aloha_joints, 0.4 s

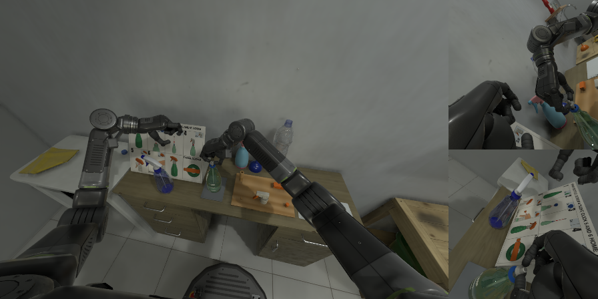R joints 56 1 -50 73 61 -75 -27, 492 115 194, 0 3 -100, 19 98 3, 6, tips 19 31 107, 19 60 108, 6 44 65, -10 42 59, -22 41 53. L joints 33 34 4 90 92 -86 -51, 502 256 305, 24 -47 -85, -34 78 -53, 23, tips 16 -20 106, 17 -74 107, 6 -44 74, -10 -40 66, -21 -39 59. Torso joints 343. Base. Head 7 44. Camera 80 12 688, 71 9 -70, 12 -99 0
[0.584, 0.587, 0.074, 1.579, 1.608, -1.508, -0.893, 0.24, 0.016, -0.020, 0.106, 0.017, -0.074, 0.107, 0.006, -0.044, 0.074, -0.010, -0.040, 0.066, -0.021, -0.039, 0.059, 0.983, 0.022, -0.877, 1.279, 1.069, -1.307, -0.475, 0.06, 0.019, 0.031, 0.107, 0.019, 0.060, 0.108, 0.006, 0.044, 0.065, -0.010, 0.042, 0.059, -0.022, 0.041, 0.053, 0.343, 0.000, 0.000, 0.000, 0.121, 0.762]

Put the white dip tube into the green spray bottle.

[0.584, 0.587, 0.074, 1.579, 1.608, -1.508, -0.893, 0.24, 0.016, -0.020, 0.106, 0.016, -0.073, 0.107, 0.006, -0.044, 0.074, -0.010, -0.040, 0.066, -0.022, -0.039, 0.059, 0.972, 0.022, -0.880, 1.270, 1.065, -1.294, -0.487, 0.03, 0.019, 0.032, 0.106, 0.019, 0.055, 0.105, 0.006, 0.044, 0.065, -0.010, 0.041, 0.059, -0.021, 0.041, 0.053, 0.343, 0.000, 0.000, 0.000, 0.121, 0.762]
